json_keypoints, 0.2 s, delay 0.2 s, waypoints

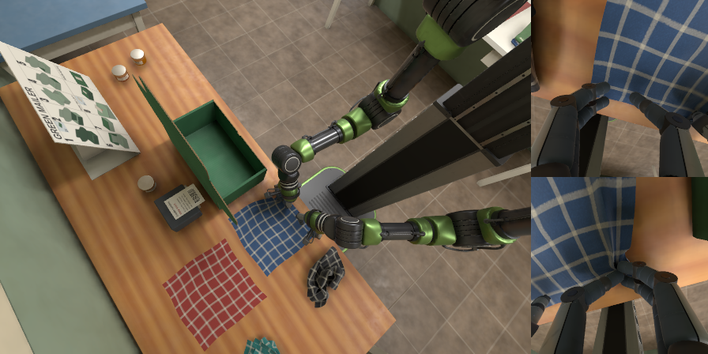R 386 -192 14, 0 0 -100, -26 -97 0, 0, tips 0 -3 139, 12 6 143, -12 8 144. L 381 -50 27, 0 0 -100, 26 -97 0, 27, tips 0 23 145, 12 -21 147, -12 -21 147. Base. Camera 666 -112 934, -28 -19 -94, -79 60 12
{"right": {"points": [385.7, -192.2, 134.2, 388.3, -182.4, 14.2, 383.2, -201.8, 14.2], "thumb": [0.0, -2.8, 139.4], "index": [11.5, 5.9, 143.3], "middle": [-11.5, 7.6, 143.9]}, "left": {"points": [380.8, -49.9, 147.0, 387.3, -72.7, 27.0, 375.3, -27.1, 26.9], "thumb": [0.0, 22.7, 145.2], "index": [11.5, -21.4, 147.3], "middle": [-11.5, -21.5, 147.1]}, "base": [0.0, 0.0, 0.000]}

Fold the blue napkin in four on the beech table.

{"right": {"points": [384.3, -192.2, 132.5, 387.7, -182.8, 12.5, 382.6, -202.1, 12.5], "thumb": [0.0, 12.9, 130.2], "index": [11.5, -7.8, 135.9], "middle": [-11.5, -9.2, 135.7]}, "left": {"points": [380.4, -46.7, 146.4, 388.6, -73.7, 26.4, 374.3, -19.2, 26.4], "thumb": [0.0, 26.0, 145.3], "index": [11.5, -24.8, 146.3], "middle": [-11.5, -24.8, 146.3]}, "base": [-0.2, -0.4, 0.000]}
